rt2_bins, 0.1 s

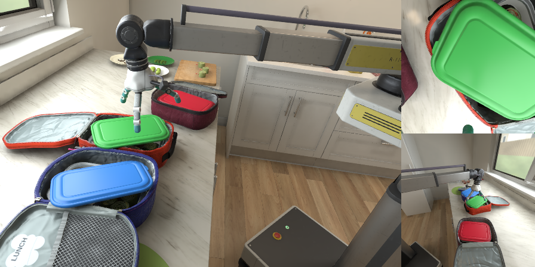R 508 688 142, -5 -17 -98, 25 95 -18, 142, tips 0 -104 130, 91 52 132, -92 53 132. Camera -130 1070 554, 60 -59 -54, -64 -76 12

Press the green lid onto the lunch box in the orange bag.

0 128 128 128 128 128 128 0 128 128 128 128 128 128 128 128 128
